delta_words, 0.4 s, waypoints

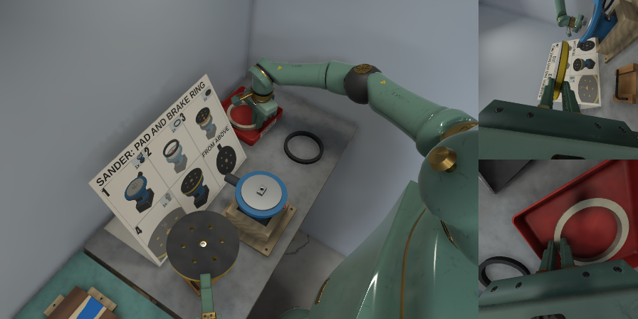R 110 905 813, -1 100 -1, -61 0 79, 10. L -24 726 231, -13 -1 99, 1 100 1, 16. Base. Camera 1810, 5 81 59, 100 -6 0

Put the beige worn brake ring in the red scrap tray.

R down 7 open 15 L right 0 tipaway 0 close 15 B500500500
